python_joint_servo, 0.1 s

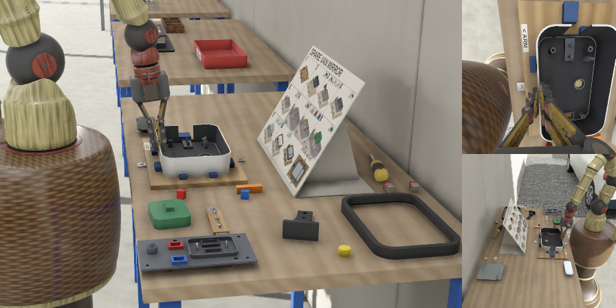R joints 0 -17 42 133 -10 16 121, 322 -14 58, 11 -5 -99, 92 -37 12, 2. Torso joints 229. Base. Camera -467 -1617 658, 50 80 -33, 85 -53 1
arm.servo_j([0.008, -0.305, 0.728, 2.324, -0.166, 0.287, 2.107])
arm.gripper.move(0.002)
torso.move(0.229)
base.move(0.000, 0.000, 0.000)

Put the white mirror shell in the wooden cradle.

arm.servo_j([0.007, -0.308, 0.734, 2.324, -0.178, 0.281, 2.120])
arm.gripper.move(0.016)
